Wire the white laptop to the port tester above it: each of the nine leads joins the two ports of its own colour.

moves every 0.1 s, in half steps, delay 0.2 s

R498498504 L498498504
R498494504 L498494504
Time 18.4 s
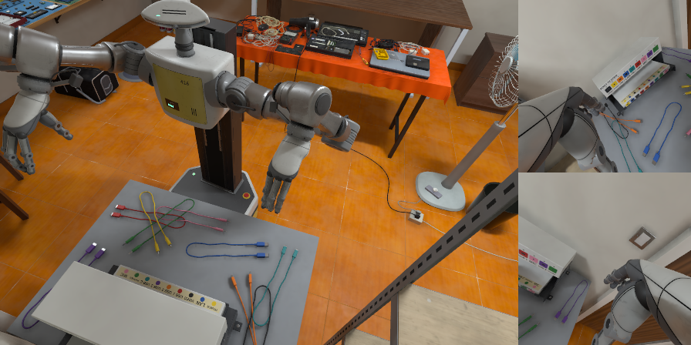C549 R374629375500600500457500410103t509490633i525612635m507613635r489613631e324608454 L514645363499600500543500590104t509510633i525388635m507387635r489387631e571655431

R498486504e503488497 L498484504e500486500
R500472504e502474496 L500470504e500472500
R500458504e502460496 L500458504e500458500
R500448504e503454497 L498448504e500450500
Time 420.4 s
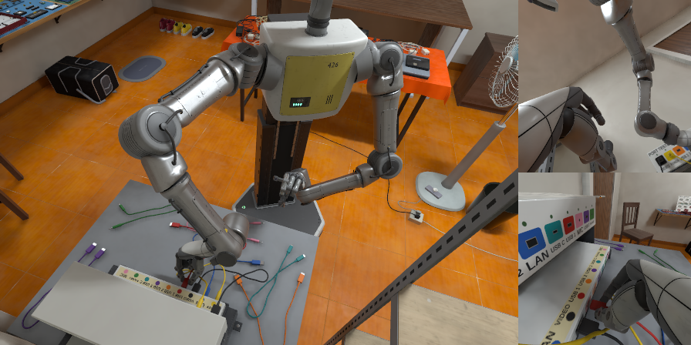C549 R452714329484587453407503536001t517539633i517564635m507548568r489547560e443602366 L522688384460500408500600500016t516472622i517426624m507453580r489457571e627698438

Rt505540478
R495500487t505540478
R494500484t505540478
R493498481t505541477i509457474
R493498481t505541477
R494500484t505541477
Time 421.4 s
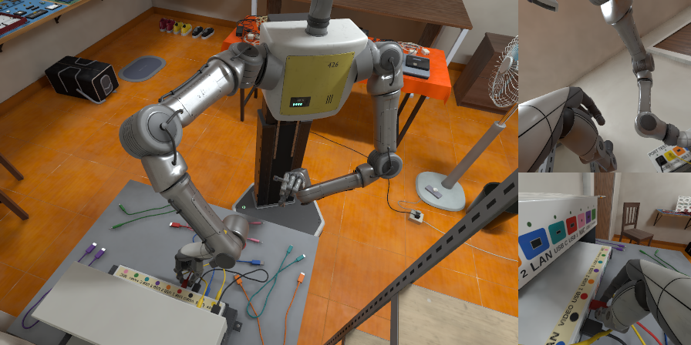C549 R452714327484587453407503537001t517539633i517564635m507548568r489547560e444603366 L522688384460500408500600500016t516472622i517426624m507453580r489457571e627698438

Rt505540478
Rt505540478
Rt505540478
Rt505540477
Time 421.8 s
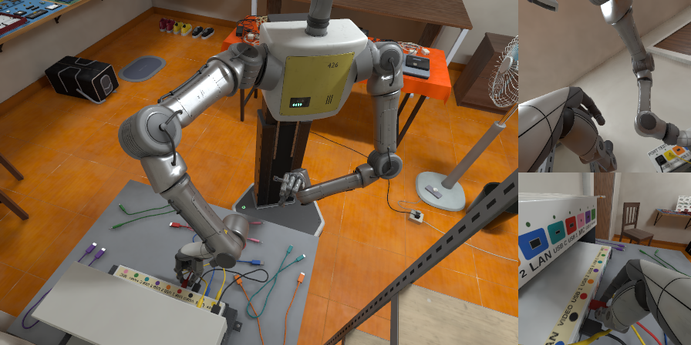C549 R452714328484587453407503536001t517539633i517564635m507548568r489547560e443602366 L522688384460500408500600500016t516472622i517426624m507453580r489457571e627698438

Rt505541478 L501498498
Rt505540478 L506494492503498499500
Rt505540478 L514488480504498500500e509490484
Rt505541477 L519484469506496501500e513484475
Rt505541477 L524478458508494502500e517478468
Rt505540478 L530472448510494502500e521474463
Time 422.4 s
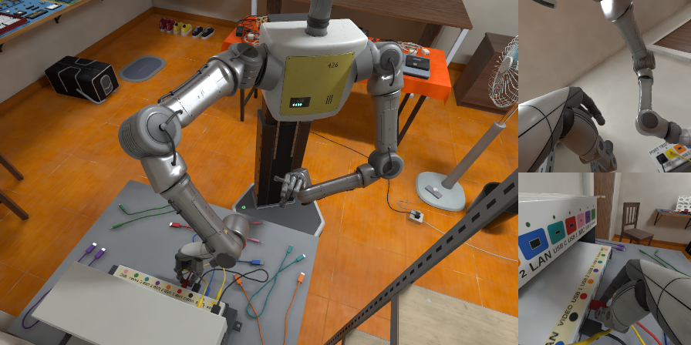C549 R452714328484587453407503536001t517539633i517564635m507548568r489547560e443602366 L523687382461501408500600502016t516472622i517426624m507453580r489457571e628697437

Rt505540478 L537466438512494503500e526466457
Rt505541478 L541460431514492502500e529460452
Rt505541477 L543454425519490502500e529452445
Rt505540477 L545450422522490501500e533444442
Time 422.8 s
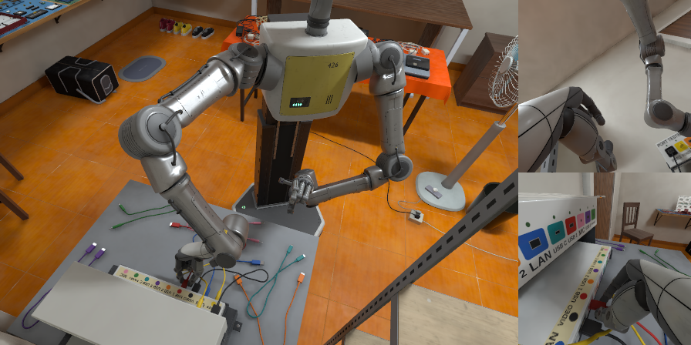C549 R452714328484587453407503537001t517539633i517564635m507548568r489547560e443602366 L529682371464507407498600509016t516472622i517426624m507453580r489457571e632692430

Rt505540477 L546444420522492499500e535436439
Rt505540478 L546440418524492500500e537426438
Rt505540478 L545436422525494498500e537416438
Rt505540478 L542430427528494495500e537406438
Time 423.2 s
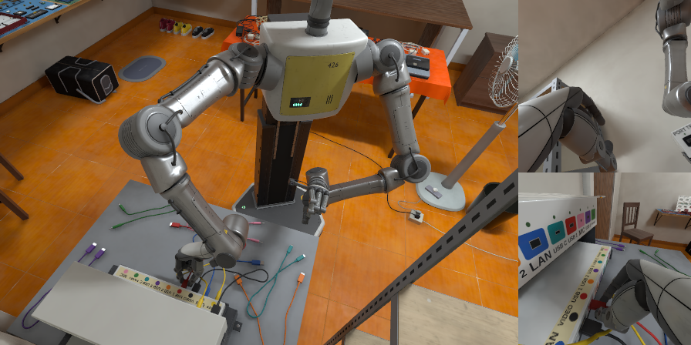C549 R452714328484587453407503537001t517539633i517564635m507548568r489547560e443602366 L538672355470521407497597523016t516472622i517426624m507453580r489457571e639680418

Rt505540478 L539428434532494493500e536398440
Rt505540478 L534428445533496491500e532388444
Rt505540478 L529428456534498489500e532378449
Rt505540478 L527428470535500485500e531372457
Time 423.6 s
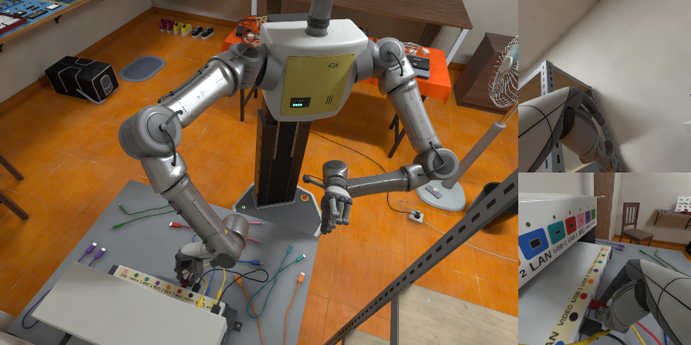C549 R452714328484587453407503537001t517539633i517564635m507548568r489547560e443602366 L547660339474540412498591542016t516472622i517426624m507453580r489457571e647662405

Rt505540478 L525434483537500482500e528372467
Rt505540478 L529444494538498475500e522380477
Rt505540478 L539460500538496465500e523396488
Rt505540478 L551474504540496452500e521416497
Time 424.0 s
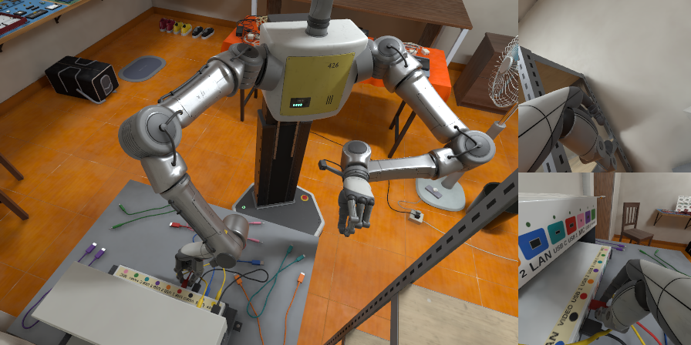C549 R452714328484587453407503537001t517539633i517564635m507548568r489547560e443602366 L553647333479563425507577563016t516472622i517426624m507453580r489457571e653636396

Rt505540478 L557486511541502444500e517434501
Rt505540478 L558492522542508442500e514444504
Rt505540478 L553492538542516442500e513452506
Rt505540478 L549488551544524443500e513454506
